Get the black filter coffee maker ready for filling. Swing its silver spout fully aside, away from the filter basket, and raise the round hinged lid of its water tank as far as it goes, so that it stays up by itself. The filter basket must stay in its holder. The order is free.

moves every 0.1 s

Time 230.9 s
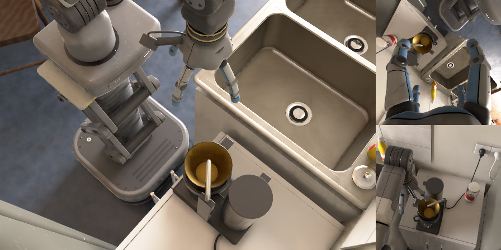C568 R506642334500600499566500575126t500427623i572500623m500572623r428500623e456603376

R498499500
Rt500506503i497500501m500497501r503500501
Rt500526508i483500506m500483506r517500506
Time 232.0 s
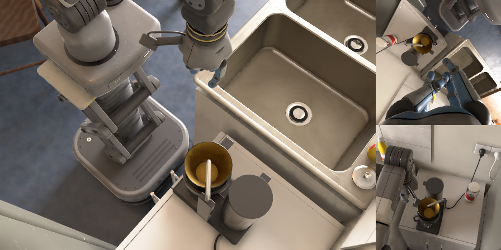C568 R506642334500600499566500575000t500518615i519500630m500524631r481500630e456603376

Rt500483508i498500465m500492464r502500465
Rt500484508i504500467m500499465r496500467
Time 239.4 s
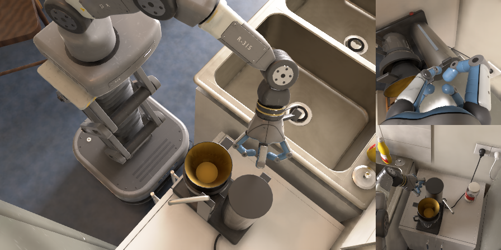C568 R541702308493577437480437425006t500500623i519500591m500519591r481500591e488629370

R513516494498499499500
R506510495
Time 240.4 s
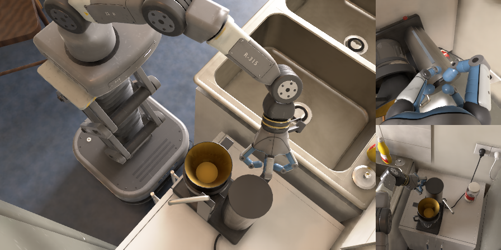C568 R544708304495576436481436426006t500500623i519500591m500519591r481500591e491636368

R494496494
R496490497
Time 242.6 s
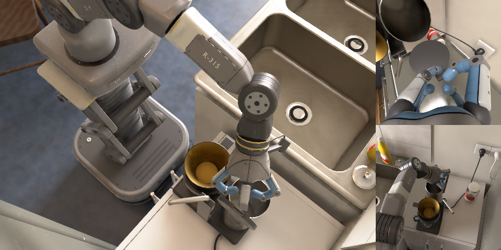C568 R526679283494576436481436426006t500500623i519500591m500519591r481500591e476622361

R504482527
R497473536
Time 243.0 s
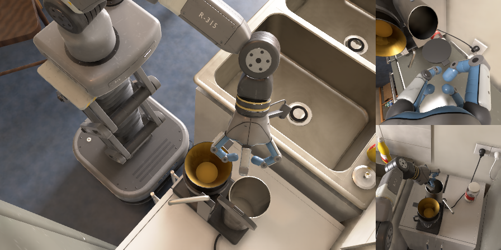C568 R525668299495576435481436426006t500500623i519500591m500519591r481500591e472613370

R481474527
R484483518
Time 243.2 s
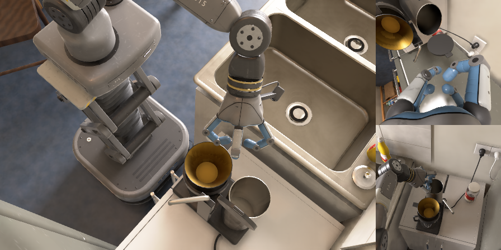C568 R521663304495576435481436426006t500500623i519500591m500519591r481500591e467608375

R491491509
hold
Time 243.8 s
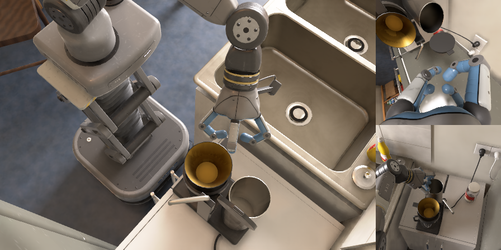C568 R520662305495576436481436426006t500500623i519500591m500519591r481500591e465607376

hold
hold
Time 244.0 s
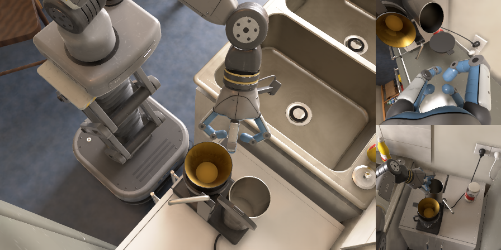C568 R520662305494576436481436426006t500500623i519500591m500519591r481500591e465607376

hold
hold
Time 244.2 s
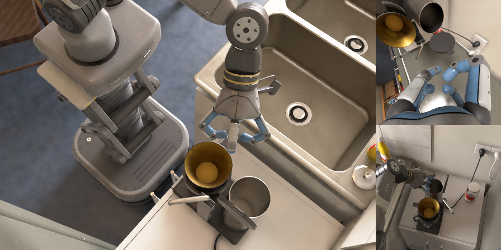C568 R520662305494576436481436426006t500500623i519500591m500519591r481500591e465607376

hold
hold
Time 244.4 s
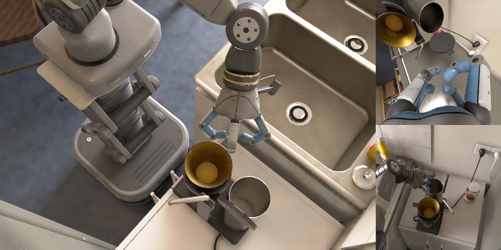C568 R520662305494576436481436426006t500500623i519500591m500519591r481500591e465607376

done
